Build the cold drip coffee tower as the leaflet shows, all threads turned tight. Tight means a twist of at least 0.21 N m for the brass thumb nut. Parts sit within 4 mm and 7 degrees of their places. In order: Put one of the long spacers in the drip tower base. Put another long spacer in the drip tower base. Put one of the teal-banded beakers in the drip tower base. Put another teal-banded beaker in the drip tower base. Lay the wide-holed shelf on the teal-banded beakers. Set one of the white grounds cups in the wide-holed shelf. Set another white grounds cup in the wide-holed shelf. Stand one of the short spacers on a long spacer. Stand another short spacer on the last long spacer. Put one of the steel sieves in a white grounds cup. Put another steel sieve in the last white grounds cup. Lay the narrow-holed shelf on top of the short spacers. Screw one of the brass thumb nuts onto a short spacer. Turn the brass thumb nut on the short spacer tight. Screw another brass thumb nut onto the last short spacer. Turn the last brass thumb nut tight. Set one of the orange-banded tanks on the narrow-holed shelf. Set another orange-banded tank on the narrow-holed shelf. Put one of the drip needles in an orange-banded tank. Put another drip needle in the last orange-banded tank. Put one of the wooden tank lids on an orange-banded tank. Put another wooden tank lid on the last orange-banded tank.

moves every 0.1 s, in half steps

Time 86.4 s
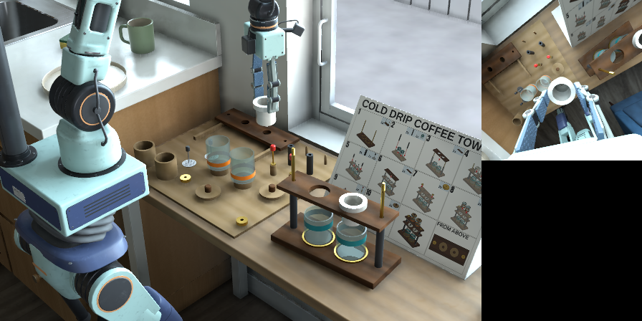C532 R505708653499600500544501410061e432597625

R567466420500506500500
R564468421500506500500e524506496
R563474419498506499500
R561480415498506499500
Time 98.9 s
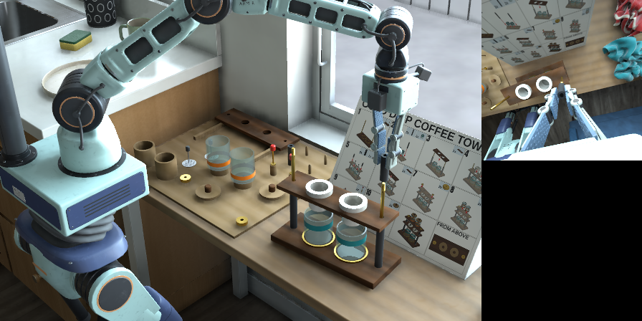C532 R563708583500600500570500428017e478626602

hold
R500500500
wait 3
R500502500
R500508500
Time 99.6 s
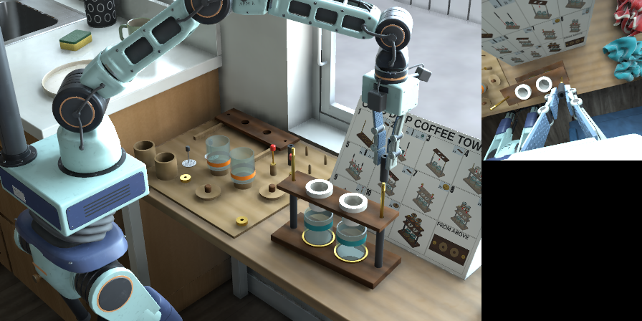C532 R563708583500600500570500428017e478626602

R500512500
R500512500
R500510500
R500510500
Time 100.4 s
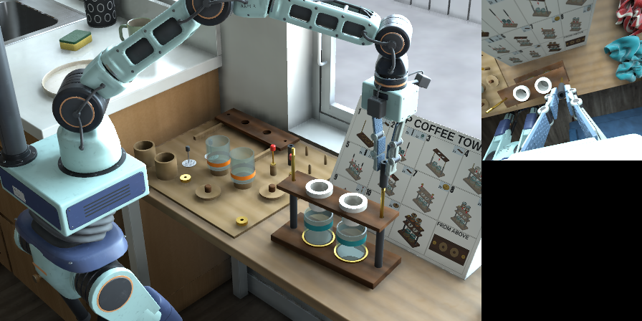C532 R563712583500600500570500428017e478627602

R500534500
R500550500
R500554500
R500558500
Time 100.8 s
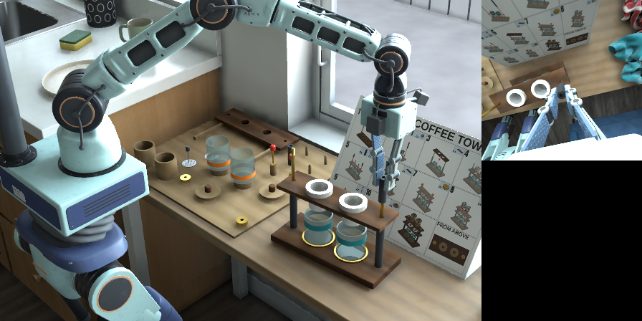C532 R563723583500600500570500428017e480629602

R501556498
R498546499
R500532500
R500518500
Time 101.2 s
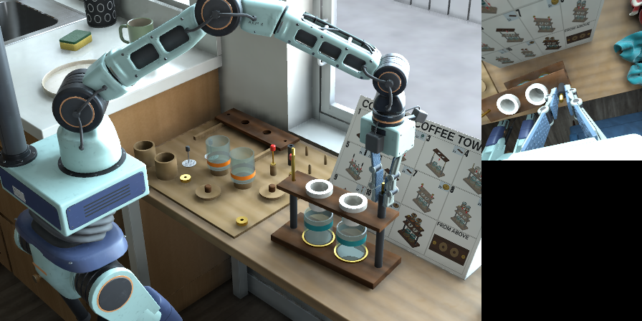C532 R563732583500600500570500428017e482632602

R500508500
R500504500
hold
hold
R500500500
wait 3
R500500500500500500513
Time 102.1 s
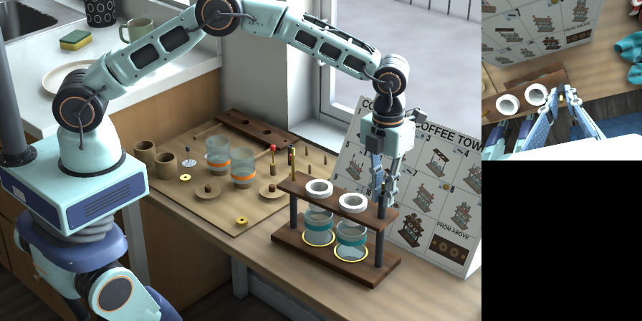C532 R563732583500600500570500428017e482633602

hold
hold
hold
hold
hold
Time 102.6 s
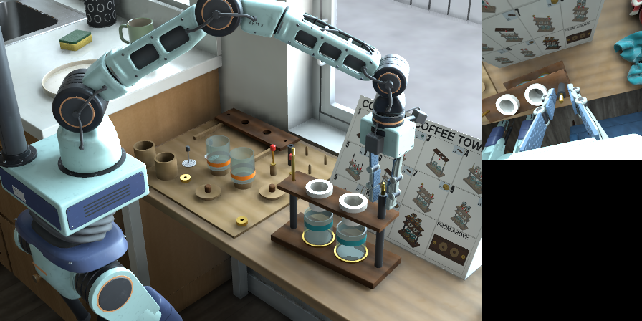C532 R563732583500600500570500428030e482633602

R500482500
R500458500
R500426500
R497412507
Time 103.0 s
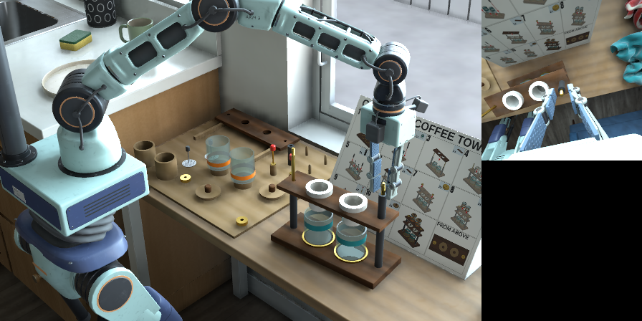C532 R563723583500600500570500428030e480629602

R484434539
R471474574
R464504595
R465520598
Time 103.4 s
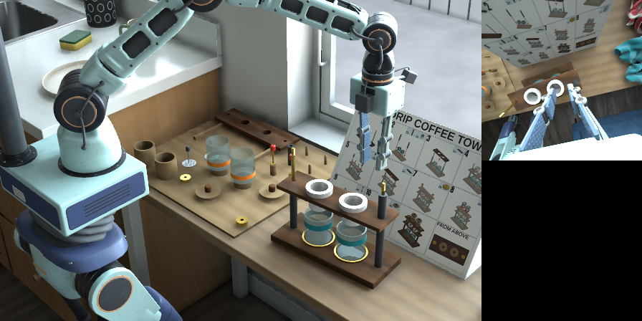C532 R558715597500600500570500428030e474621609

R463528596
R465530598500500500503
R465530598
R463532596
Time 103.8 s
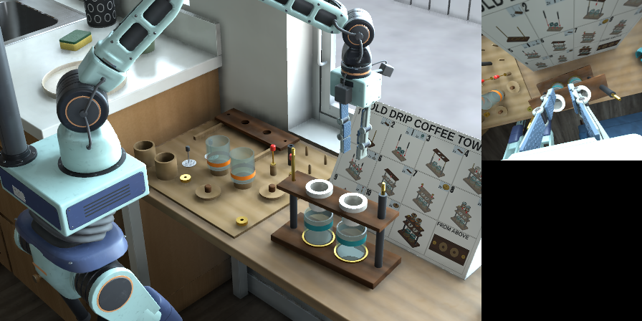C532 R550721618501600500569499428033e468617619

R464530595
R463530596
R462530598
R462530598
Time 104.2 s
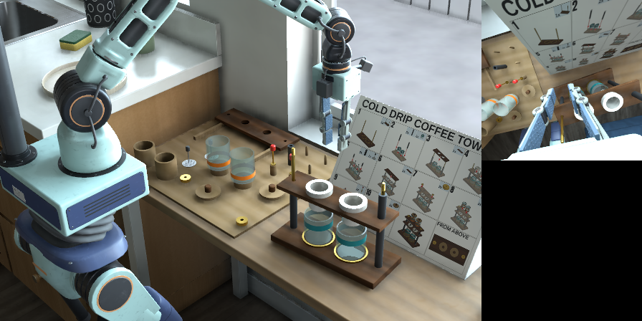C532 R542728639501600500569499428033e465616628

R463530596
R464532595
R465534598
R464536595
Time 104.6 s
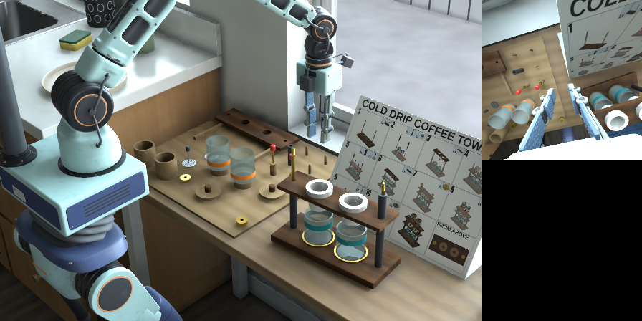C532 R534735661500600500570499428033e463618638

R464540595
R466542593502500501503e492528555
R467544592e492532555
R465544590500500500500e492534551
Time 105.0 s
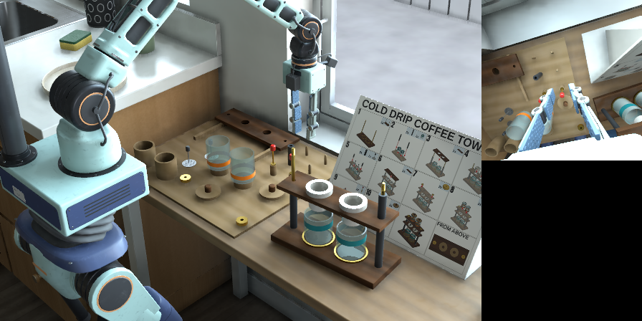C532 R526744681500600500569500428036e461625650

R469546583e493534546
R471546574
R481540552
R489530530
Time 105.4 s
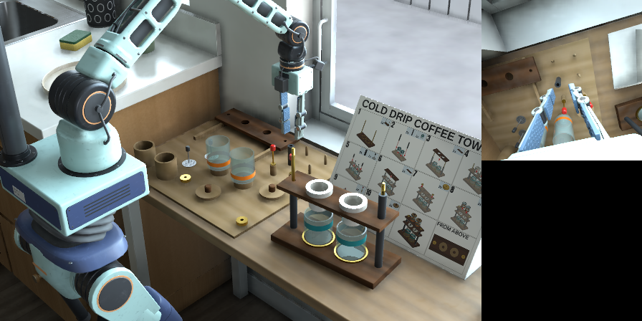C532 R520754697500600499569500428036e460632659

R496520512
R498514506
R500508503
R500504500
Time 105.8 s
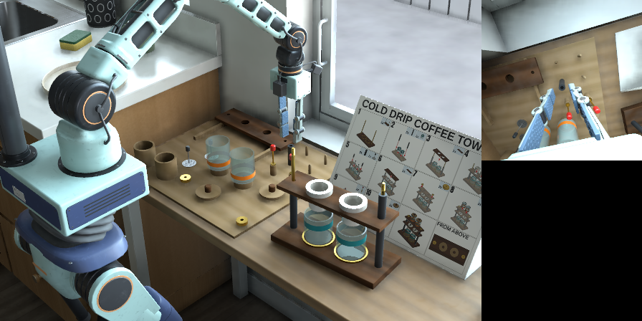C532 R520757699500600500569500428036e461635661

hold
hold
hold
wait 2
R500522500
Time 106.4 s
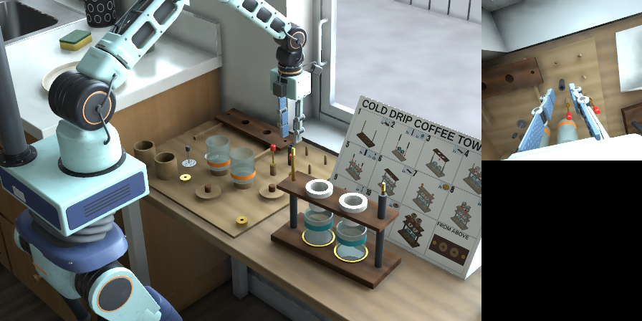C532 R520758699500600500569500428036e461635660

R500544500
R500550500
R500540500
R500526500
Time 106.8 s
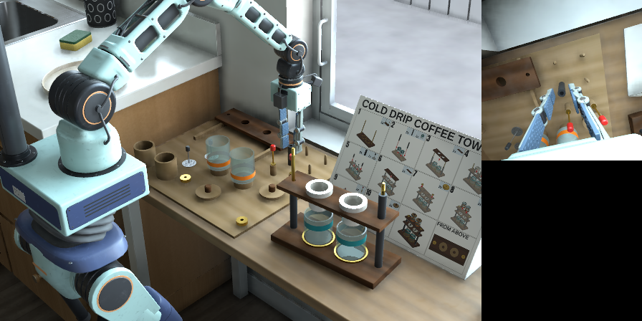C532 R520767699500600500569500428036e463640662

R500514500
hold
hold
R500500500500500500472
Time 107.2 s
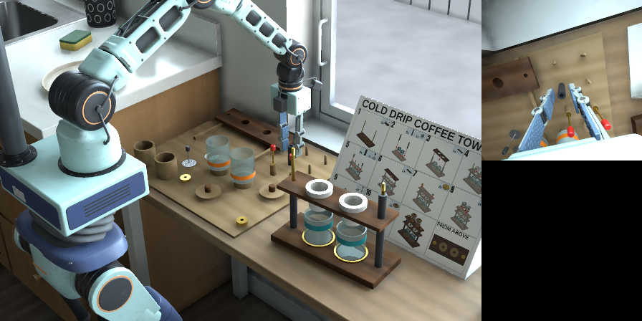C532 R520769699500600500569500428036e464641663

hold
hold
hold
hold
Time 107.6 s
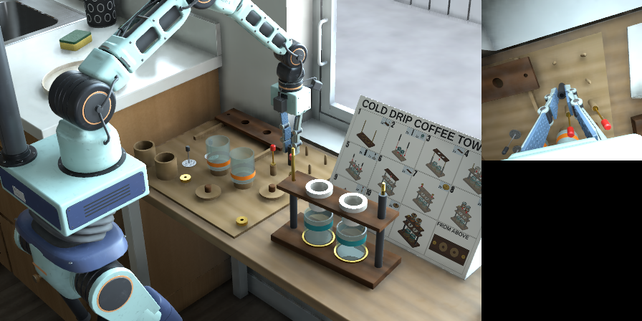C532 R520769699500600500570500428017e464641663

hold
hold
hold
R500480500
R500458500
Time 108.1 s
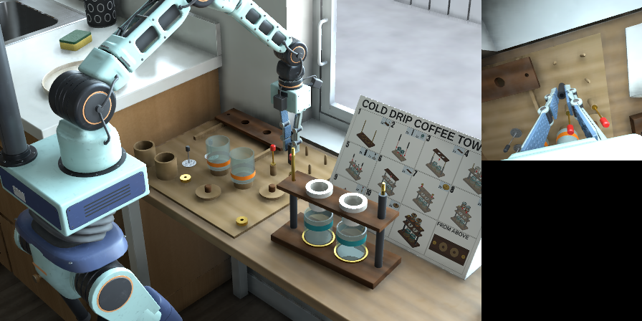C532 R520766699500600500569500428017e463640662

R500444500
R499440494
R499434482
R499428463
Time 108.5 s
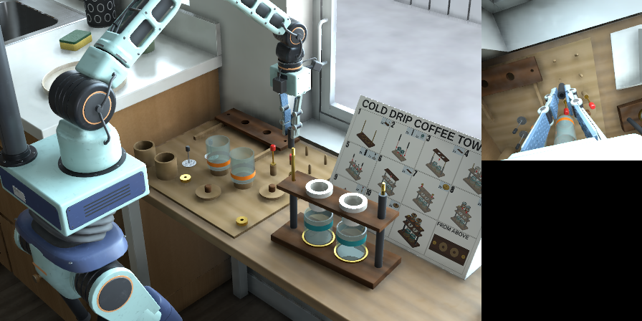C532 R520752696500600500570500428017e460631659

R498428439
R498430423
R498432413
R496436412
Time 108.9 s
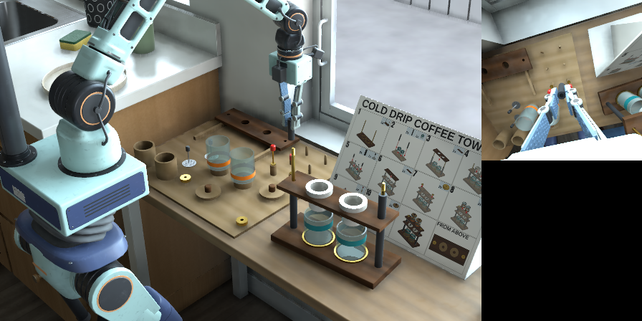C532 R519737679500600501569500428017e455618648

R498438411
R499440409
R498442411
R496440409
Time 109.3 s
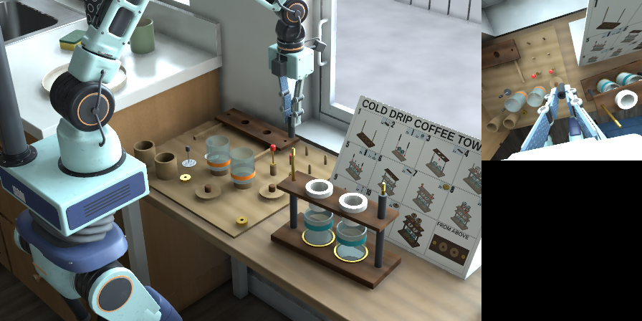C532 R518723659500600501569500428017e449607635

R499440409
R499440409
R499442409
R496444409
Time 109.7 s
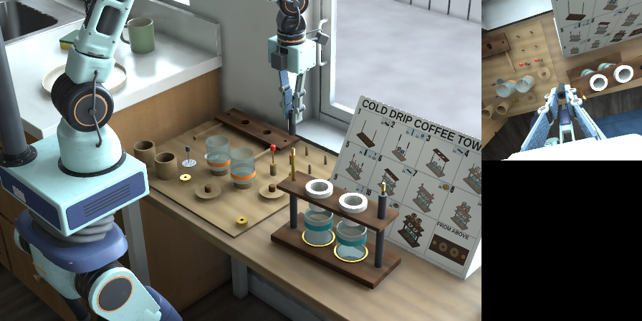C532 R518710639500600500569500428017e442600624

R498452411
R498462416
R499490438
R499514466
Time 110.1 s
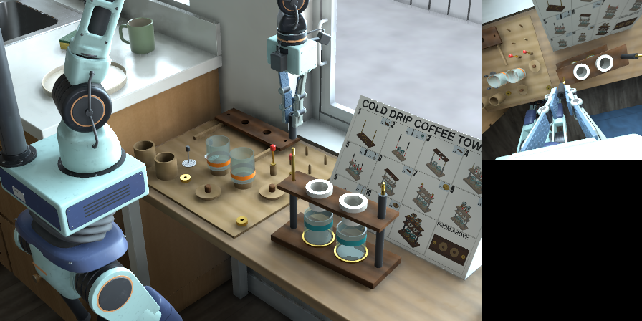C532 R517705623500600501569500428017e438597617

R501520486
R501514496
R498508499
R500506500
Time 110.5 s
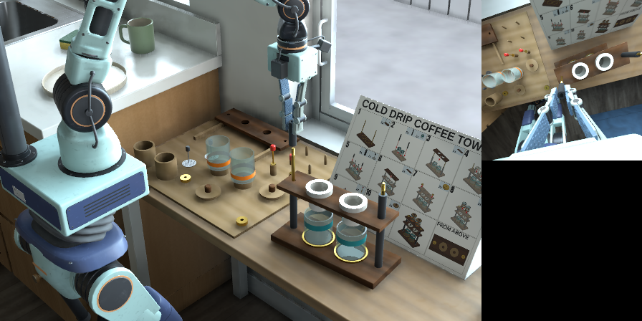C532 R517708622500600500569500428017e439598617

hold
hold
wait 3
R500502500
R500508500
